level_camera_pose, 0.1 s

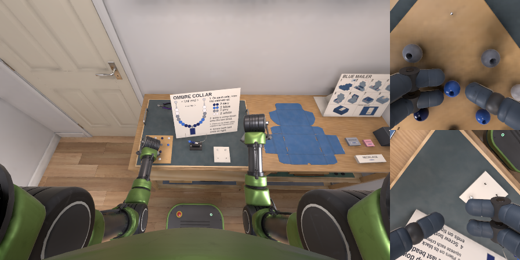R 278 741 378, 0 100 -1, -68 0 -74, 20, tips 0 -19 129, 12 18 131, -12 18 131. L -266 951 387, 0 100 0, -66 0 75, 19, tips 0 18 129, 12 -18 131, -12 -18 131. Base. Camera 1769, 0 87 50, 100 0 0
R570685344500600499432500426020t500500500i500500500m500500500 L433738347500600500434500575019t500500500i500500500m500500500 B500500500

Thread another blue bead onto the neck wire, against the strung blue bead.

L433738347500600500434500575018t500499501i500502500m500503500
